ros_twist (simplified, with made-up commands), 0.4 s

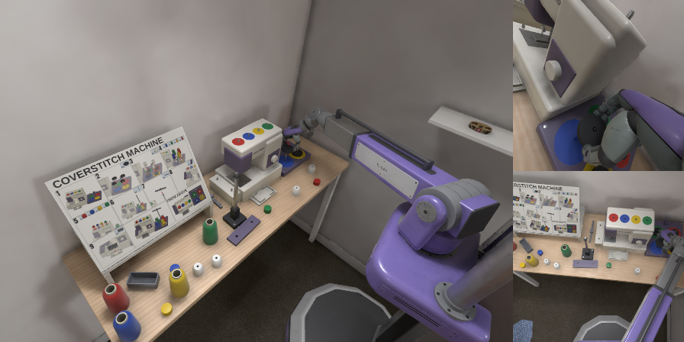R 690 -293 125, -1 0 -100, 95 32 -1, 52, tips 15 12 122, 24 78 123, 6 80 123, -8 29 64, -17 31 56. Base. Camera 203 705 921, 41 -63 -66, -79 -61 8

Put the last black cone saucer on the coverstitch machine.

twist: {linear: {x: 0.001, y: 0.000, z: -0.144}, angular: {x: 0.00, y: 0.00, z: 0.00}}
gripper: {position: 0.037}
thumb: {thumb_x: 0.000, thumb_y: 0.000, thumb_z: 0.000}
index: {index_x: 0.000, index_y: 0.000, index_z: 0.000}
middle: {middle_x: 0.000, middle_y: 0.000, middle_z: 0.000}
ring: {ring_x: 0.000, ring_y: 0.000, ring_z: 0.000}
little: {little_x: 0.000, little_y: 0.000, little_z: 0.000}
cmd_vel: {linear: {x: 0.000, y: 0.000}, angular: {z: 0.000}}
